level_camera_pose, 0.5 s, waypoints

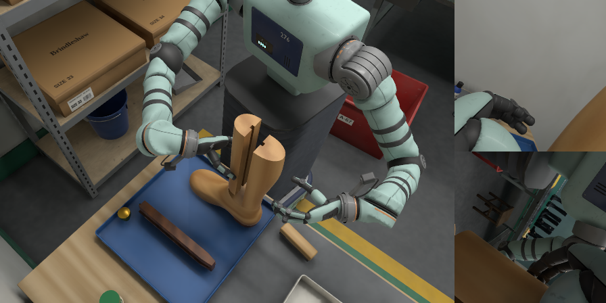R 70 705 419, 75 27 -61, 62 2 78, 48, tips 13 8 104, 19 69 105, 4 69 105. L 167 684 343, -78 7 62, 62 -4 79, 62, tips 13 -2 105, 18 -77 105, 3 -77 105. Camera 934, 5 84 55, 100 -6 0
R518676355575527439562502578048t500500500i500500500m500500500 L542671336422507562562496579062t500500500i500500500m500500500

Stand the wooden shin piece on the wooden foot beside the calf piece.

R518679355575527439562502578033t503539488i499475494m500484496 Lt500501500
